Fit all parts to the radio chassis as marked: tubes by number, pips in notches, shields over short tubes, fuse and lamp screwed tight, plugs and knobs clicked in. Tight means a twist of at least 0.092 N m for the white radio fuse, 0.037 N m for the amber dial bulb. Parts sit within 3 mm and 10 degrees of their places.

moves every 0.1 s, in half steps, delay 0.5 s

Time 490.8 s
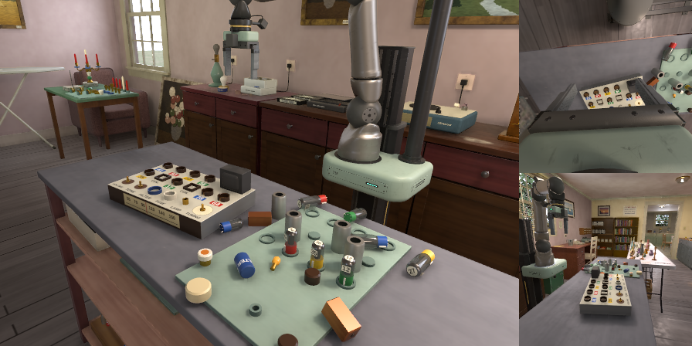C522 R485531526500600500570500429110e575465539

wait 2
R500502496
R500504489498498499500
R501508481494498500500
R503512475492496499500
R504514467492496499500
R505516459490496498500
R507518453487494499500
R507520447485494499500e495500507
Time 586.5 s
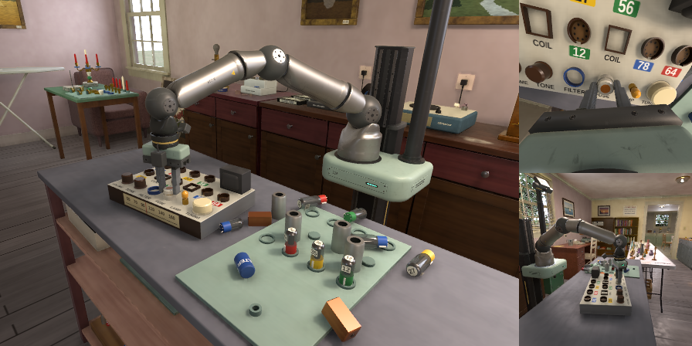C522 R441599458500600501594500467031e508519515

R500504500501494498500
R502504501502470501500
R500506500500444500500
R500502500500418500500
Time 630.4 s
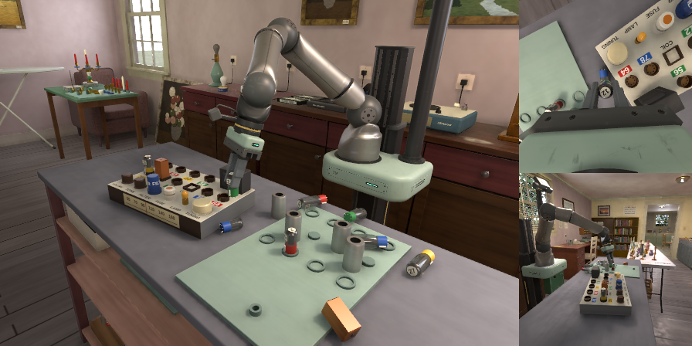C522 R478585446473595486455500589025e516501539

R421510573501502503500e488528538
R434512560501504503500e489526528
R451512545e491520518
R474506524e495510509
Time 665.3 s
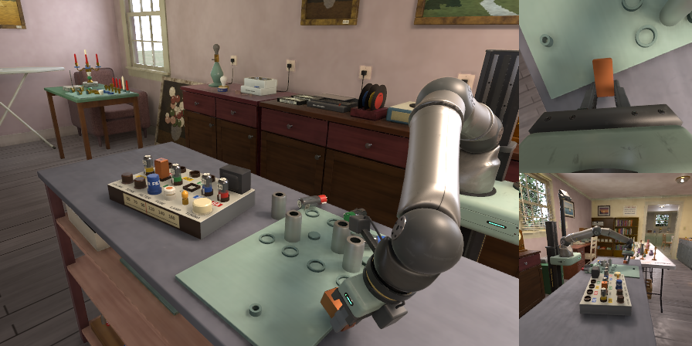C522 R534607361474592530589511545028e588520422

R477456553438520511500e575424533
R476452551436518510500e572440519
R474448552433516507500e539458543
R473448554435514503500e500472577
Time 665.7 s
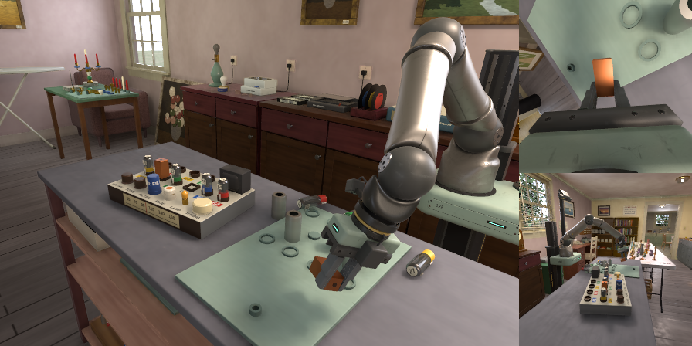C522 R528597372458591498589541519028e592495443

R474454550442510501500e478486592
R482460540449506498500e468498595
R486464535455504495500e463508602
R485468535459502495500e459520613
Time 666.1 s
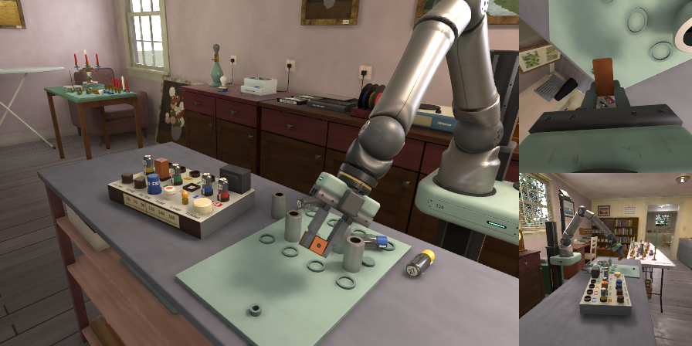C522 R523587384449577463586549483028e605481451

R485470533461500496500e456532620
R488468532462498494500e457542623
R487468534462498494500e457558634
R486472537458498492500e453590656
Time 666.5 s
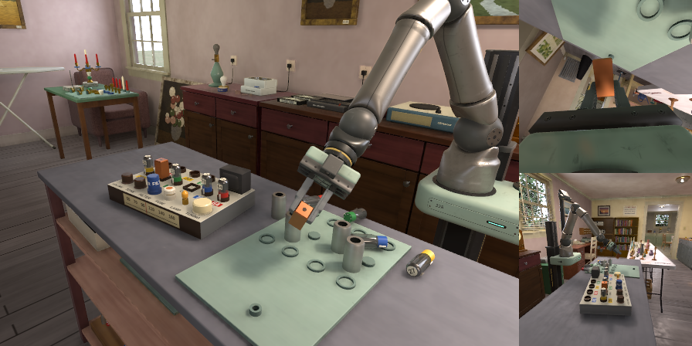C522 R518578395445557438584535458028e600480472

R484472541457496490500e458620666
R489476530470496495500e476594613
Re492540542
hold
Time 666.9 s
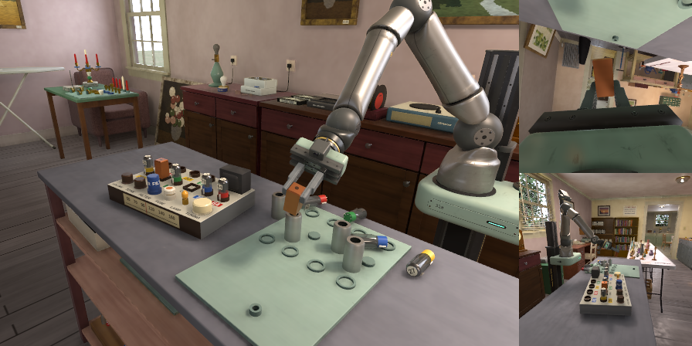C522 R515571402447538424585517450028e591489499

hold
R499502502
hold
B500497500
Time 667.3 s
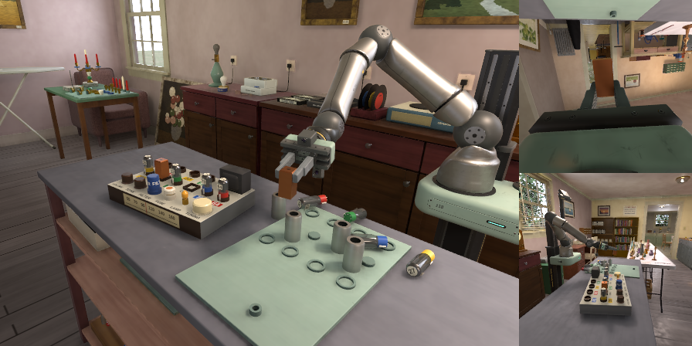C522 R513565409450521416586500449028e585506523

B500491500
B500481500
B500470500
B500460500
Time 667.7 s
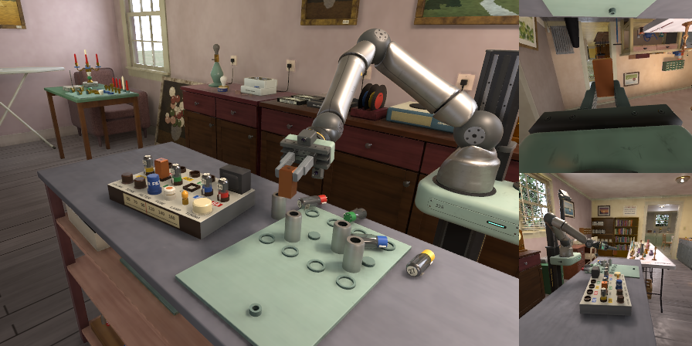C522 R513565409450521416586500449028e585506523

B500452499
B501445499
B501440500
B500437500
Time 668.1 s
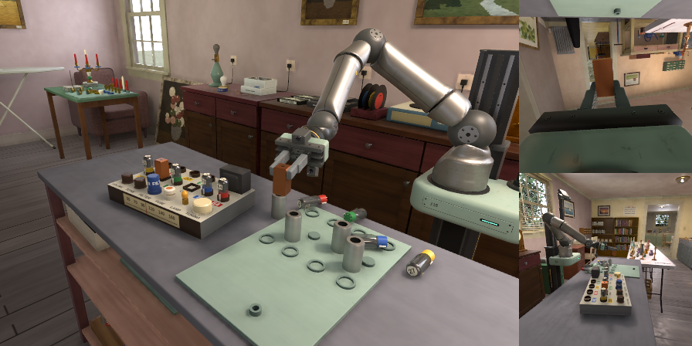C522 R506565416450521416586501449028e579506528

B500435499
B500435499
B500437500
B500441500
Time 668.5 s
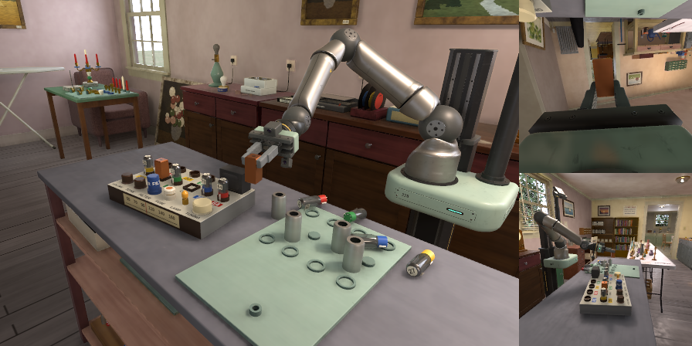C522 R490566431450521416586500449028e562506545

B500446500
B501453500
B501461499
B499470499
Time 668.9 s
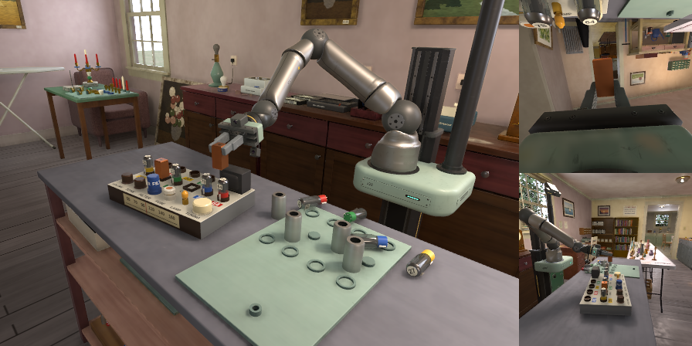C522 R470565452450521416586500449028e542506566

B499481500
hold
hold
hold
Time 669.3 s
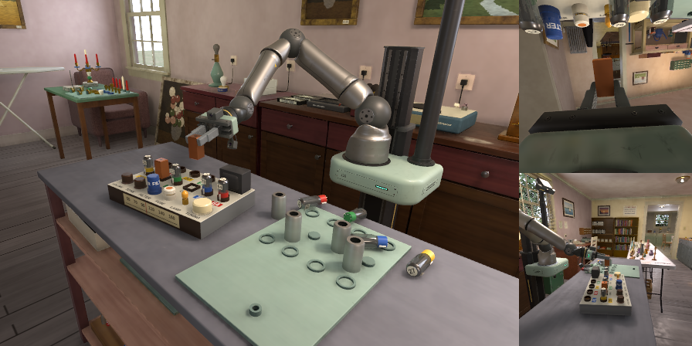C522 R454566467450521416586500449028e527506581

hold
hold
hold
R500524500500502500500e491510496
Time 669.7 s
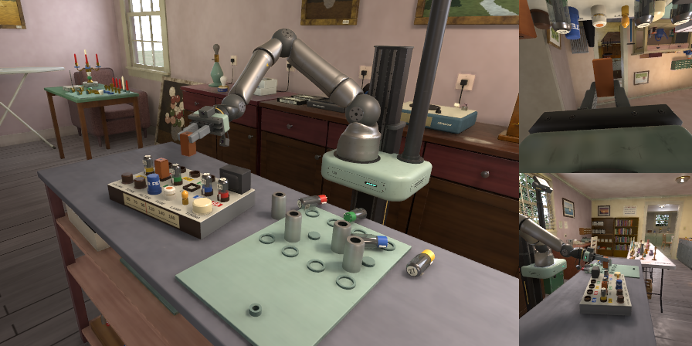C522 R451565471450521416586501449028e524506584

R500548500500506500500e478524496
R500564500500508500500e471540497
R500570500500508500500e468542494
R500566500498506499500
R500552500500504500500
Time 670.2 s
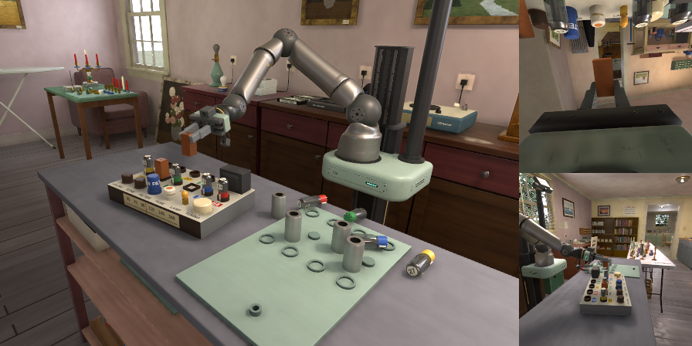C522 R451566471450521416586501449028e523507584

R502528501
hold
R500500500
hold
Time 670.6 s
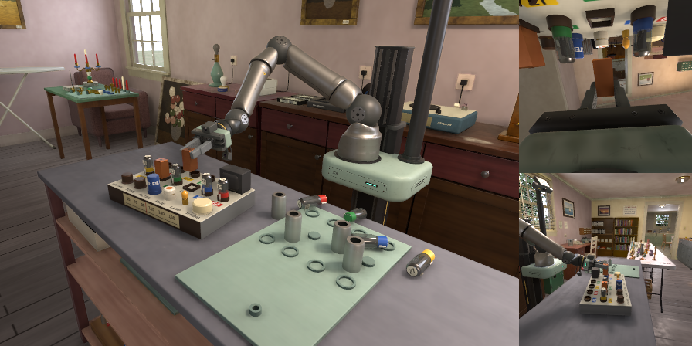C522 R451580471445520419583500444028e516516583

hold
hold
R500506500
R503514499
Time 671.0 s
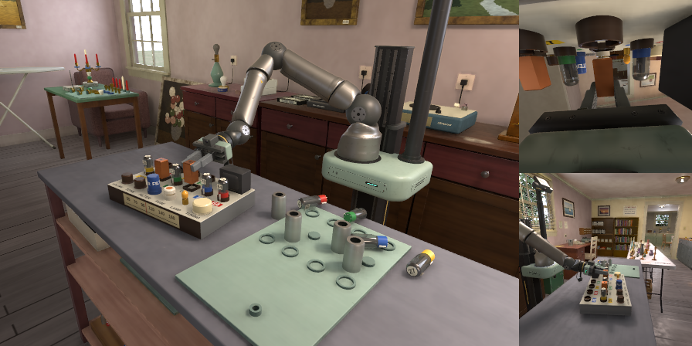C522 R451586471444521420582500443028e515518582

R503518499
R500516500
R500514500
R500514500
hold
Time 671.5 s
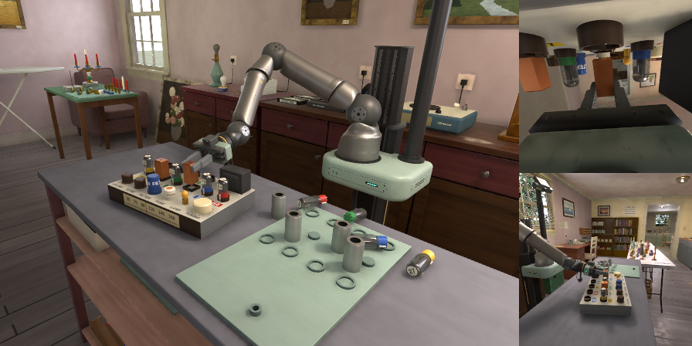C522 R451587471444521420582500443028e514519582

R501504503
R501504503501500498500
hold
R501506503
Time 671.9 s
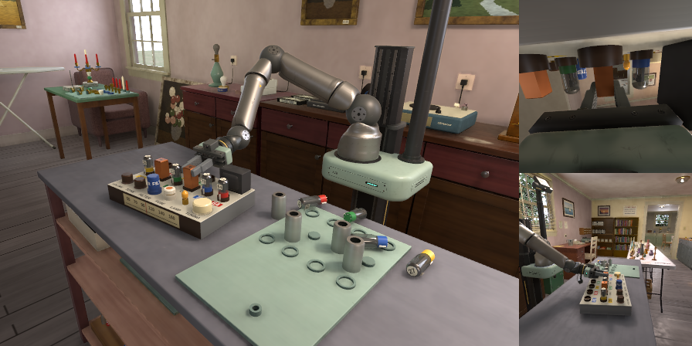C522 R451590470444520419582500443028e512522582

R500512500
R500518500
R500522500
R500524500
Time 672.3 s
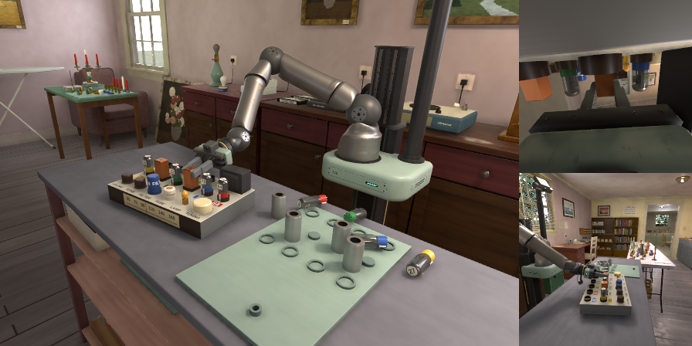C522 R451590470444519419582500443028e512522582

hold
hold
R500526500
R500530500
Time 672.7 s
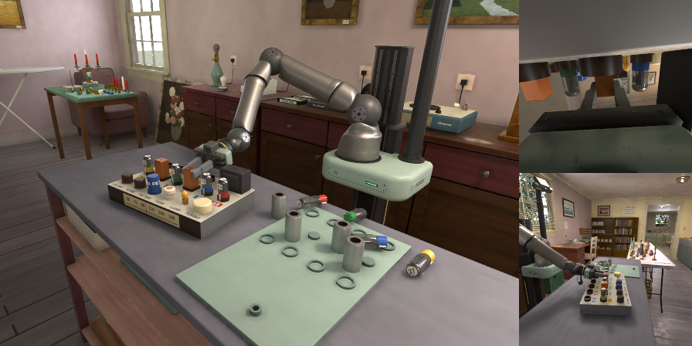C522 R451590470444518419582500443028e512523582

R500534500
R500536500
hold
hold
R500520500
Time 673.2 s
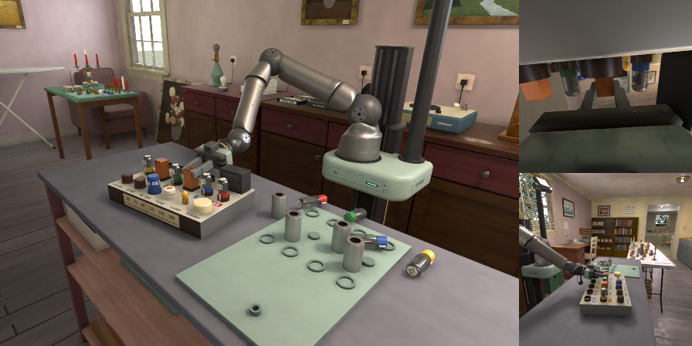C522 R451590470444517419582501443028e512524582

R500508500
R500502500
R500498500
hold
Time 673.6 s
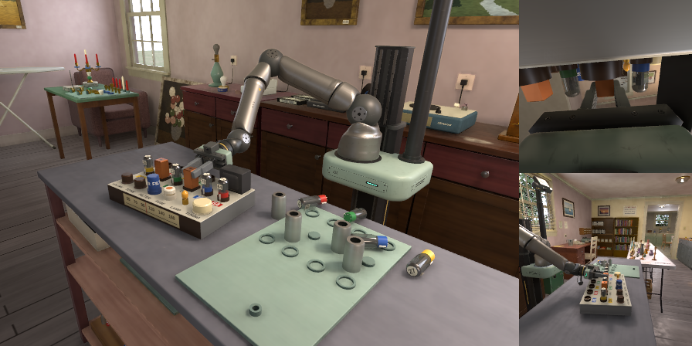C522 R451591470444517419582500443028e512524583

hold
hold
R500496500503500497510
R500496500503500497509
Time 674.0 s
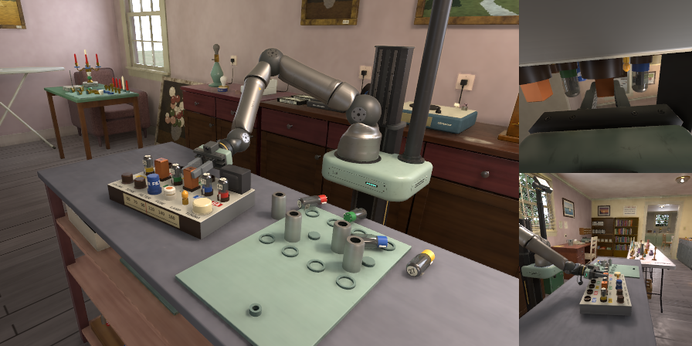C522 R451591470444519419582500443028e512523583

hold
hold
hold
hold
R500502500
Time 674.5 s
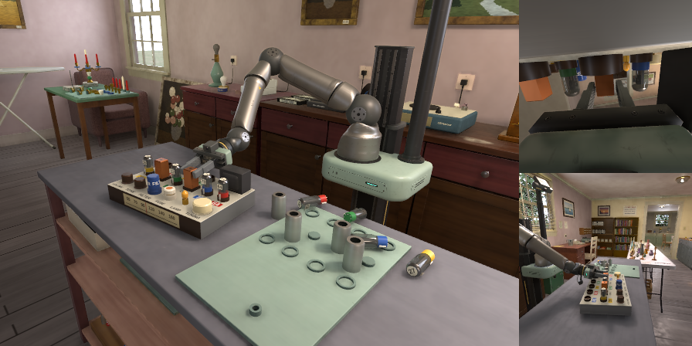C522 R451590470444520419582500443037e513522582

hold
R500502500
hold
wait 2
R503468499501500503500
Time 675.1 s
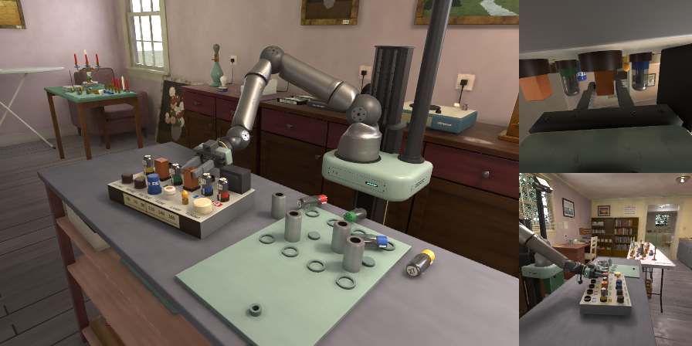C522 R451590470445521419582500443037e513521582

R505438498506498507517
R515442495524490520500
R524458492543482534500
R530472490551476541500
R531484491551472541500
R531492492550470543500
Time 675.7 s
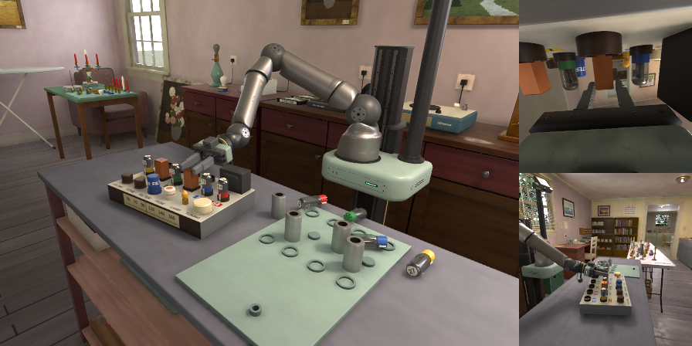C522 R452584470445521419583503444046e516515581

R531492491550466543500
R531496492548464542500
R531498492544462541500
R531500491545460539500
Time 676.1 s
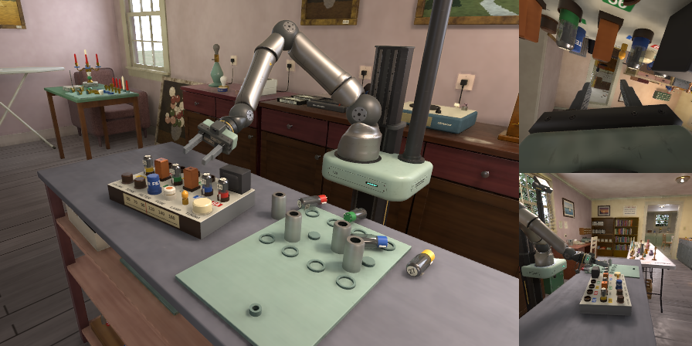C522 R458577468451535420584544467054e525497571

R531500492543460538500
R528502494535462533500e504504517
R523502496528466528500e511492494
R519502496527468525500
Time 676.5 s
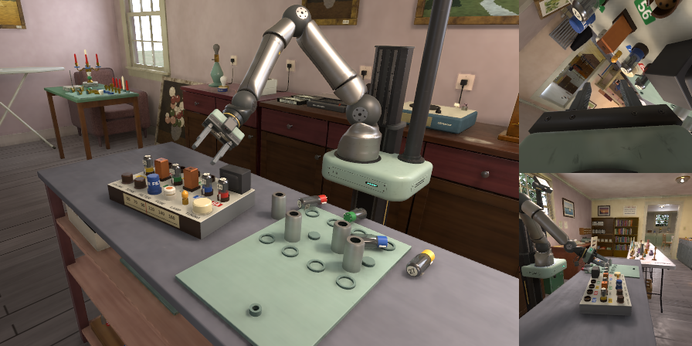C522 R465576467459548423567574511054e532487564

R527502491532460529500
R531504492535452533500
R534506494534446534500
R534506494534444534500
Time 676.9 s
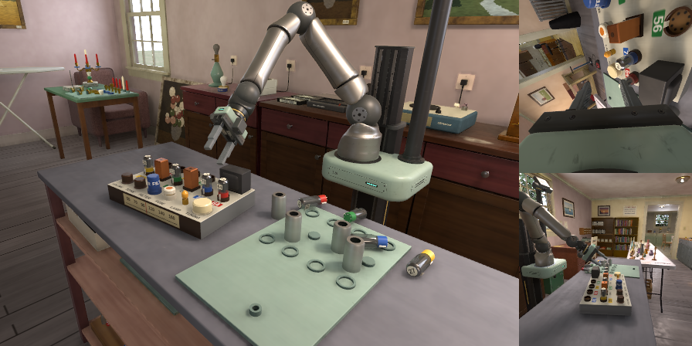C522 R471576465467561428534579551054e535485564

R533506493533444532500
R533506491532442529500
R533508493528440528500
R532510495526438527500
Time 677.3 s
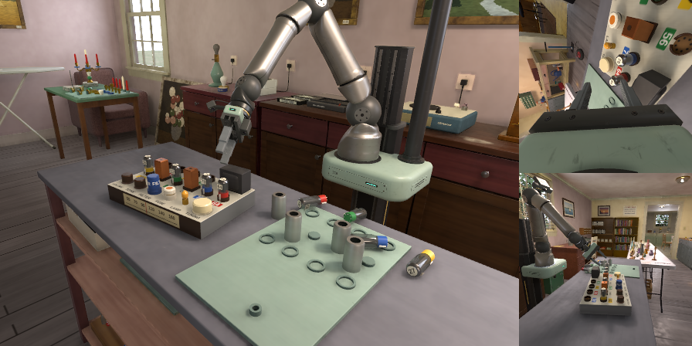C522 R477577464475570433497568573054e543477549

R532508495524436526500e501500487
R533508493523434524500e497500490
R532510495520434520500e495502490
R534510494518434520500e494504489
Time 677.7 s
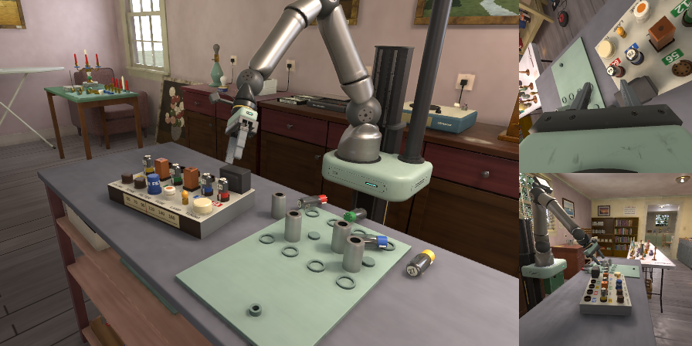C522 R485578462485580442449544574054e548474541

R534508494516434519500e493504491
R533508493515432516500e488506491
R532510495514430514500e483510494
R532512495511430511500
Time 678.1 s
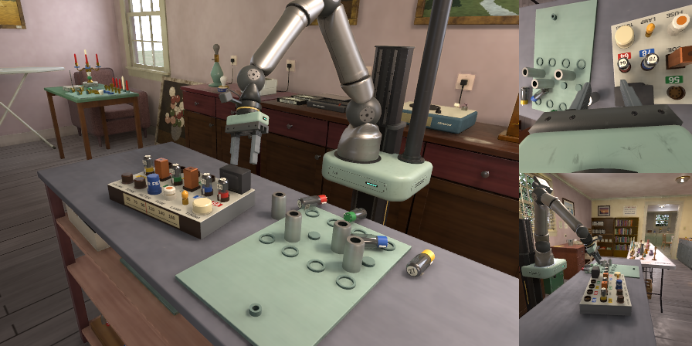C522 R492580461496588452412520543054e548474538

R534518496509430510500
R532524495507430509500
R533526493506428507500
R532528495503428503500e458528492
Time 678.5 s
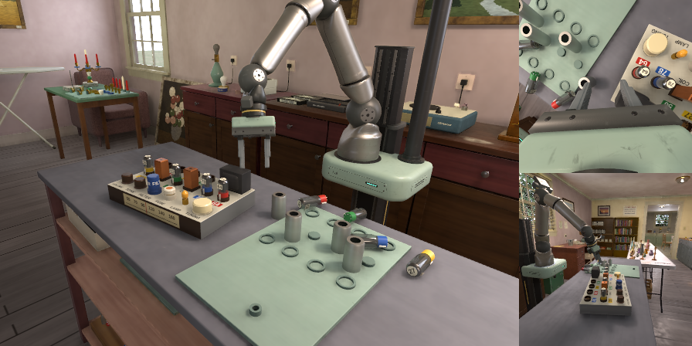C522 R499582460507593464400505494054e545476536

R532528495502428501500e455530495
R532526495501430498500e457532490
R530526494499434497500e461532489
R525522497497444497500
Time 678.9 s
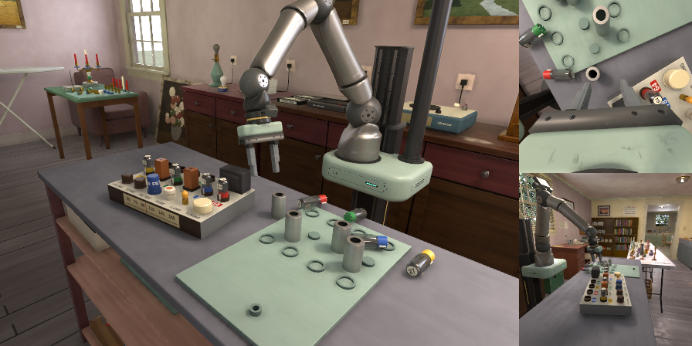C522 R506587459517596476418500442054e539479534

R513512499499468497500
hold
hold
R500500500500500500500
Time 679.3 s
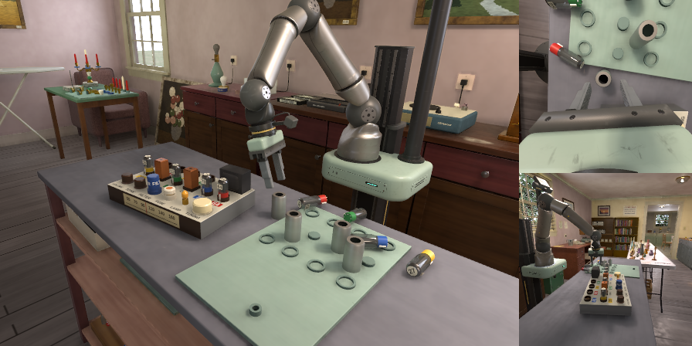C522 R514594458528595490465500406054e530486532

hold
R500502500
R500512500
R499526502
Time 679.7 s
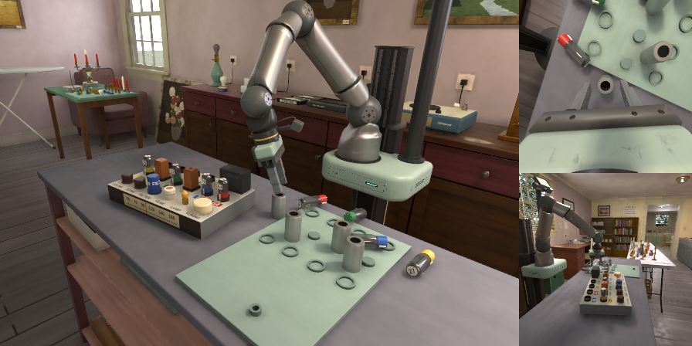C522 R515594457530595492474500404054e528488531

R500540500
R500548500
R500540500
R500526500
hold
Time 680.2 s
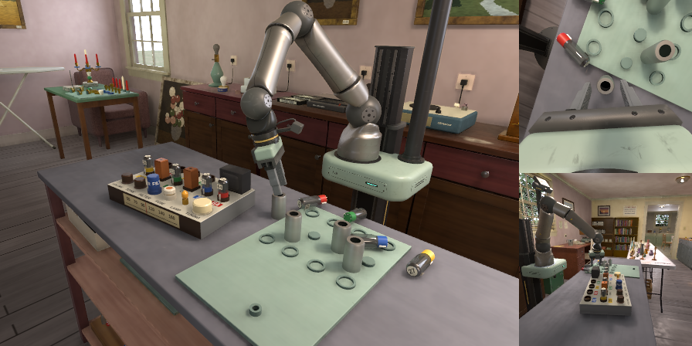C522 R515597457530595492474500404054e526490531

hold
R500500500500500500460
R500500500500500500460
R500500500500500500460
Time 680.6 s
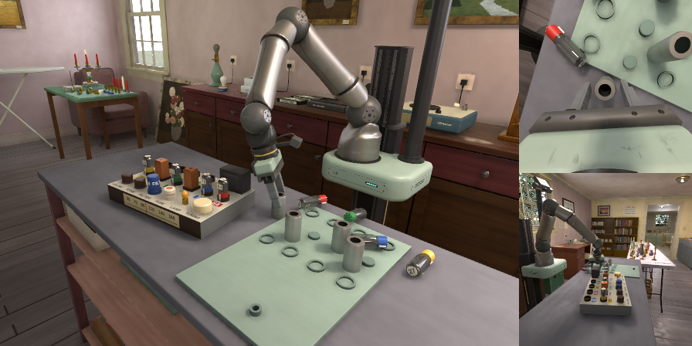C522 R515606457530595492474500403054e523493528

R500500500500500500490
R500500500500500500490
R500500500500500500490
hold
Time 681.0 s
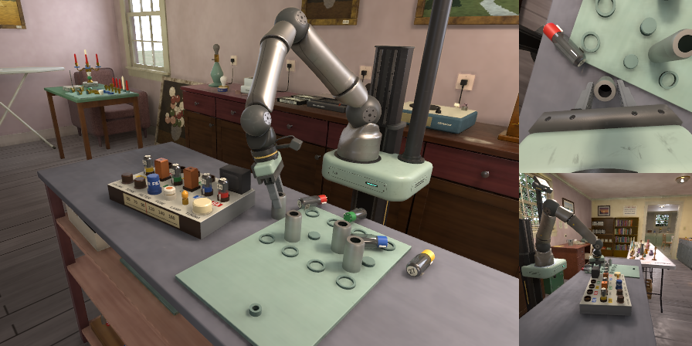C522 R515606457530595492474500403038e523493528

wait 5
R500498500
hold
hold
hold
R495470502500502500500e510488514
R490436505500506500500e525472525
R474410512501512503500e539460528
R458398516503518503500e543458527
R446396522503524503500e542462525
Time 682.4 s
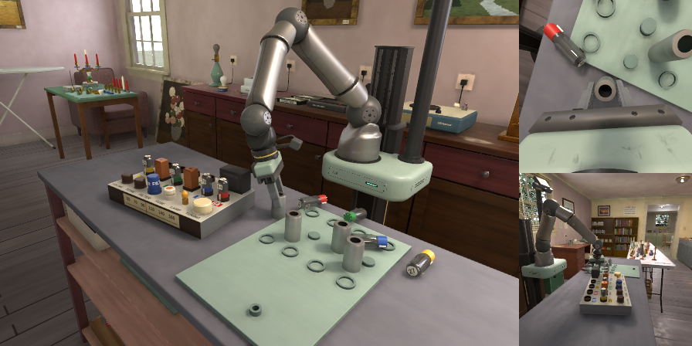C522 R515606457530595492474500403038e523493528

R436404527505530504500e537472521
R414438535505540504500
R394472543505548504500
R384494546502552505500
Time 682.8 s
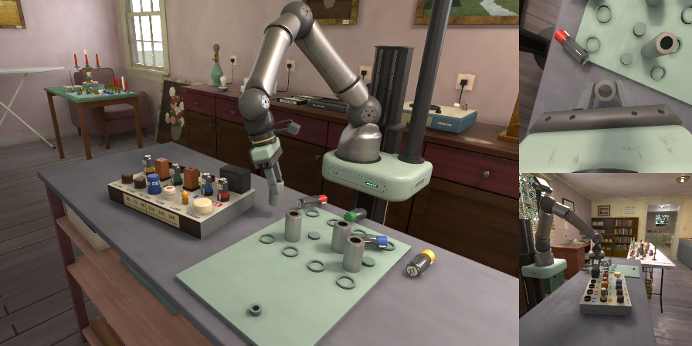C522 R511591459528596491467500406038e531485534

R383500547502554505500
R383500549500554504500e468524511
R381502547500554504500e463528512
R381502547499554504500e463532507
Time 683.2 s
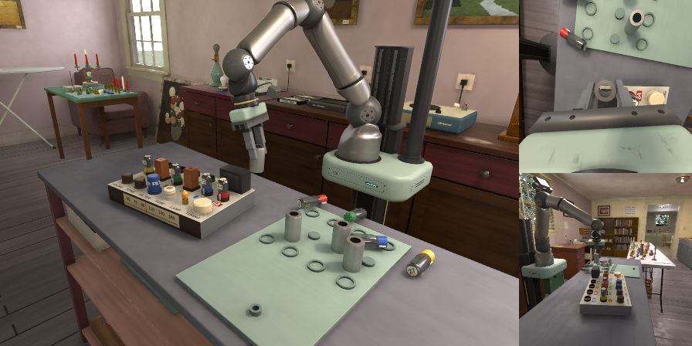C522 R494573466522597487443502418038e535482538

R384500546497554503500e462536505
R383500547497554503500e460542504
R383502547495554502500
R382502545493554502500
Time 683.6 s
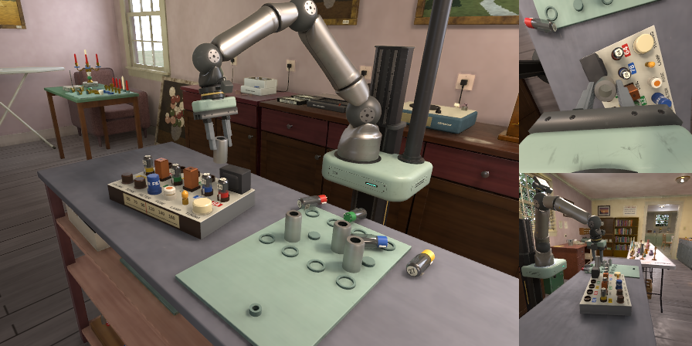C522 R468573477513597481415501448038e528488540

R385502544491552501500
R404508538492544499500
R427512530494534500500
R460510515497518501500
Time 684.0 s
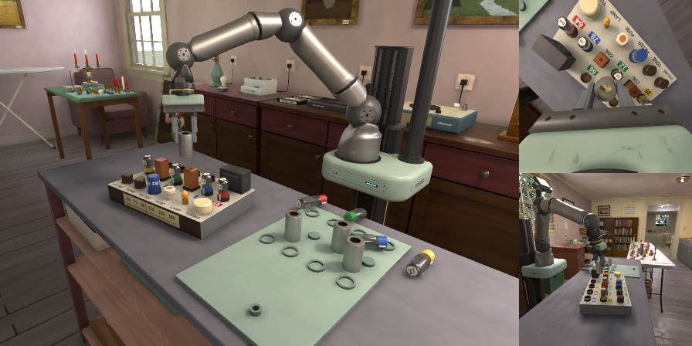C522 R442573487502597476401499487038e518497541

R486504503
hold
R501500498500500500500
R500502500
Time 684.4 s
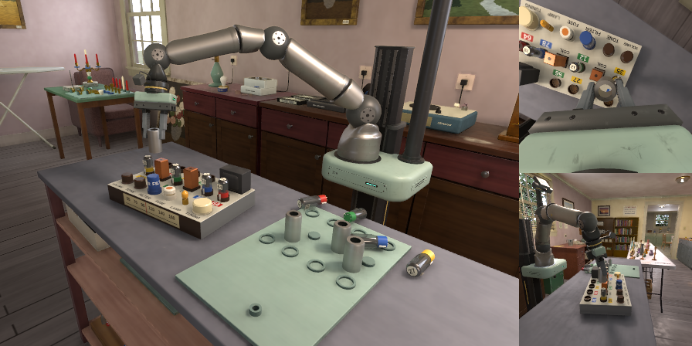C522 R419574497493595471403500524038e508511539

R500508500
R499518497
R499534497
R501548498
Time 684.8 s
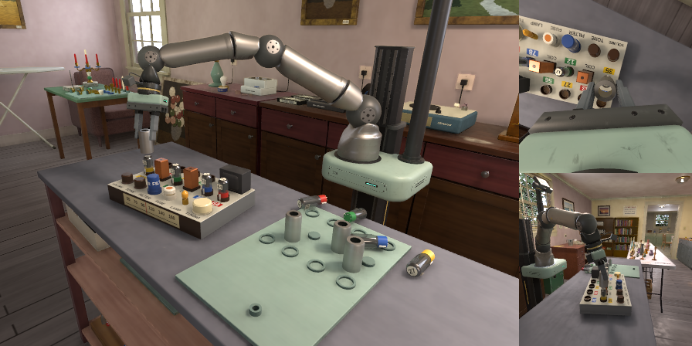C522 R415575498491595471404500529038e508512539

R500552500
R500548500e491514512
R500538500e493512512
R499522502e496508505
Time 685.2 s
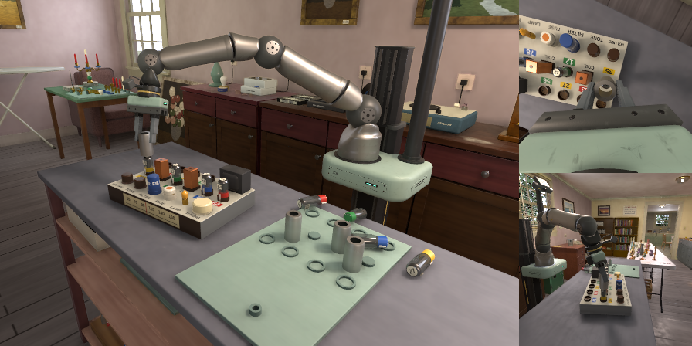C522 R415579497491595471404500529038e507513539

R500520500e497506501
R500522500e497506501
R500516500e497504501
R501510498e500502500
